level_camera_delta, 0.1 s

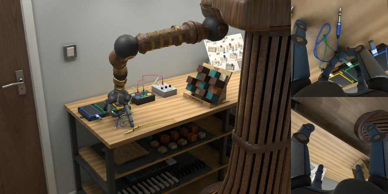R 885 655 2239, 0 100 0, -93 0 -38, 195, tips 0 -110 179, 109 0 179, 0 109 179, -109 0 179. L -173 912 1854, -11 99 10, -72 0 -70, 2, tips 0 11 164, 130 1 170, 3 -10 163, -121 -2 175. Base. Camera 938, 0 39 92, 100 1 0

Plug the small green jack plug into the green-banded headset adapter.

R500500500500500500500t500500500i500500500m500500500r500500500 L495505503499503499498t500474474i492498505m498535460r504503502 B500500500
